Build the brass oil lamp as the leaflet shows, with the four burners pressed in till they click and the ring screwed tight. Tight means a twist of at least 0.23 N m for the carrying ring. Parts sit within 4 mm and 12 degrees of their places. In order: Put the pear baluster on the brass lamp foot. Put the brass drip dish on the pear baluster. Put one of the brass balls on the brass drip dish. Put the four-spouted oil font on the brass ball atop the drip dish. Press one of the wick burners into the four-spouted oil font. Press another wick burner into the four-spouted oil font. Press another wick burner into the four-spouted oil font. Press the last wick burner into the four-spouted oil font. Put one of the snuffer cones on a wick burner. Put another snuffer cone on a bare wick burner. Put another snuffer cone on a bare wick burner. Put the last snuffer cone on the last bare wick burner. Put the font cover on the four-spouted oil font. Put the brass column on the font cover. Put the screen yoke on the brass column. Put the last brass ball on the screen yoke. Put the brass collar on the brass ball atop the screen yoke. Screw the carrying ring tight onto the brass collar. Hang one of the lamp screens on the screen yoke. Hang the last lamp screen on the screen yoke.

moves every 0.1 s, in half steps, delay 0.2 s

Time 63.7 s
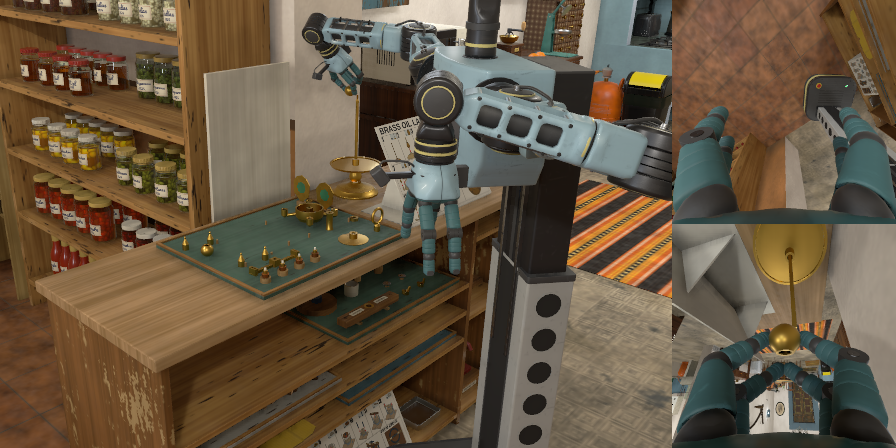C522 R517598784552579533448499585025t518480630i519521631m481506626r481494626e553561727 L532603487500600500485500599112t519566631i519434631m481434631r481566631e605569481

R514504521
hold
R502500502
hold
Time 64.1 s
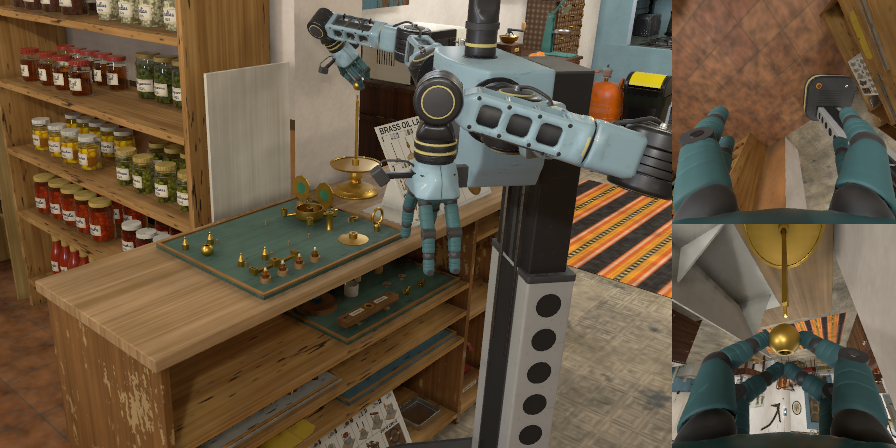C522 R520598789556578528455499589025t518480631i519521631m481506626r481494626e550562727 L532603488500600500485500599112t519566631i519434631m481434631r481566631e605569481

hold
hold
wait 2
R502498496
hold
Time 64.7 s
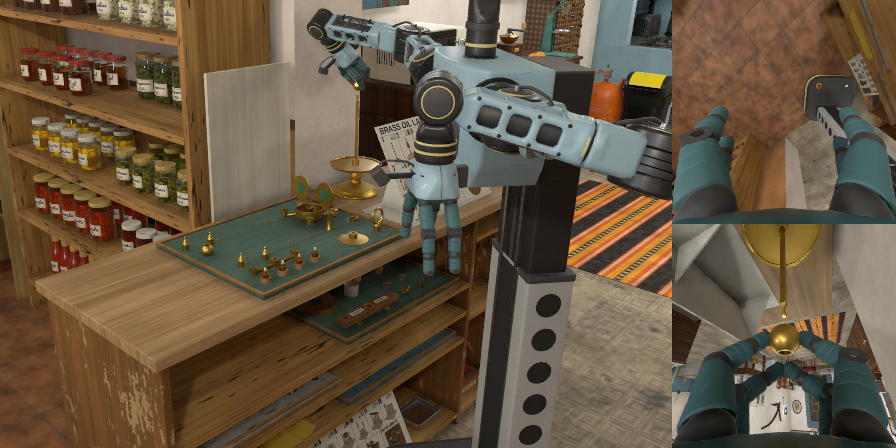C522 R520598789556578529455499589025t518480631i519521631m481506626r481494626e550562727 L532603488500600500485500599112t519566631i519434631m481434631r481566631e605569481

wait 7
R498502498
R496508496
R496512496
R498512498
R500512498
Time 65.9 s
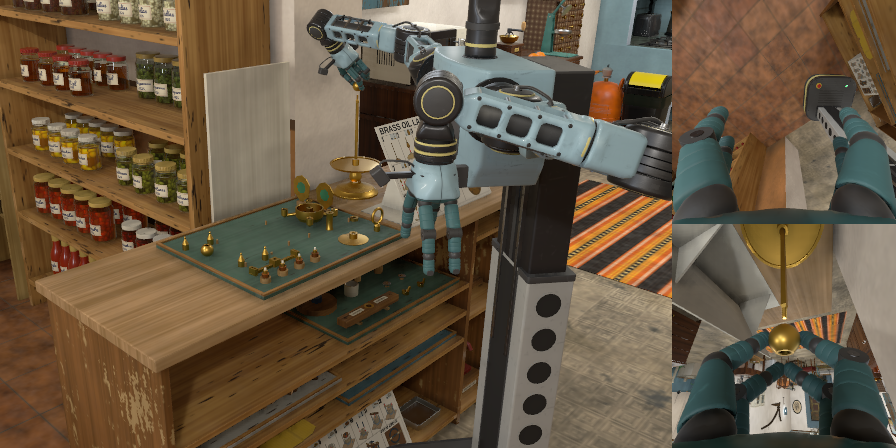C522 R520599789556578529455499589025t518480631i519521631m481506626r481494626e550563727 L532603488500600500485500599112t519566631i519434631m481434631r481566631e605569481

R502514498
R504520498
R504528498
R502534498500500500500
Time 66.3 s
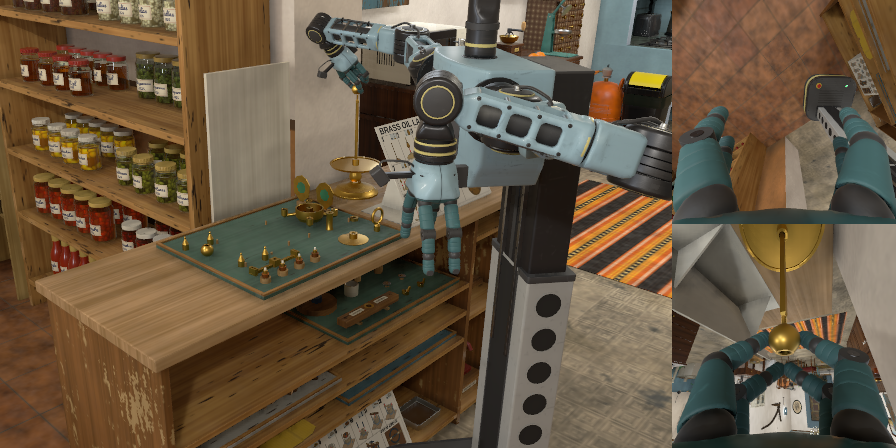C522 R520601789556578529455499589025t518480631i519521631m481506626r481494626e550563727 L532603488500600500485500599112t519566631i519434631m481434631r481566631e605569481

R500542498
R500560498
R500582498
R500602498
